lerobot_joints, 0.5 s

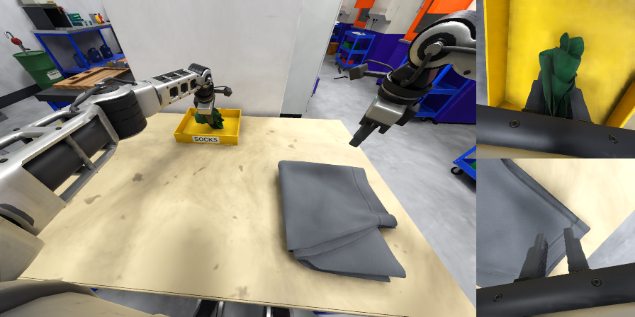R joints 105 47 -95 97 -87 87 -10, 496 -217 181, 18 2 -98, 85 -50 15, 23. L joints 85 18 -88 32 -102 67 -66, 696 252 66, 36 5 -93, -92 -13 -36, 20. Torso joints 352. Base. Head 11 45. Camera 120 16 428, 70 14 -70, 20 -98 0
{"right_j1.pos": 104.8, "right_j2.pos": 47.3, "right_j3.pos": -94.8, "right_j4.pos": 97.2, "right_j5.pos": -86.5, "right_j6.pos": 87.4, "right_j7.pos": -10.3, "right_grip.pos": 21, "left_j1.pos": 84.9, "left_j2.pos": 17.6, "left_j3.pos": -87.5, "left_j4.pos": 31.8, "left_j5.pos": -101.8, "left_j6.pos": 66.9, "left_j7.pos": -66.0, "left_grip.pos": 18, "t1.pos": 351.9, "forward.pos": 0.0, "left.pos": 0.0, "turn_left.pos": 0.0, "pan.pos": 11.5, "tilt.pos": 44.8}

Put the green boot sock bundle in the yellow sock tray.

{"right_j1.pos": 104.8, "right_j2.pos": 47.4, "right_j3.pos": -94.8, "right_j4.pos": 97.2, "right_j5.pos": -86.5, "right_j6.pos": 87.4, "right_j7.pos": -10.3, "right_grip.pos": 21, "left_j1.pos": 83.6, "left_j2.pos": 16.3, "left_j3.pos": -87.5, "left_j4.pos": 29.1, "left_j5.pos": -101.7, "left_j6.pos": 65.3, "left_j7.pos": -67.2, "left_grip.pos": 15, "t1.pos": 351.9, "forward.pos": -0.2, "left.pos": 0.0, "turn_left.pos": 0.0, "pan.pos": 11.5, "tilt.pos": 44.7}
